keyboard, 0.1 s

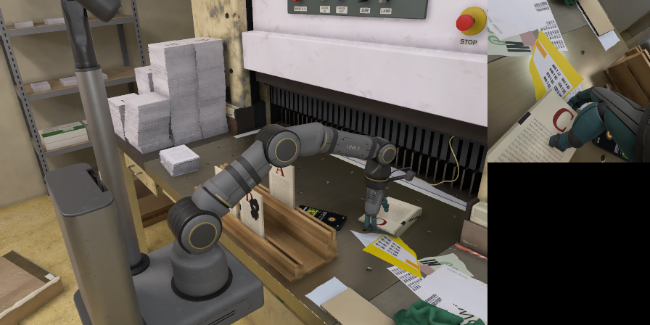R 355 651 962, 40 84 37, -62 55 -56, 56, tips 12 6 105, 18 74 105, 4 75 105. Base. Camera 1565, -3 42 91, 100 6 0

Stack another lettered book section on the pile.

> f1 x1
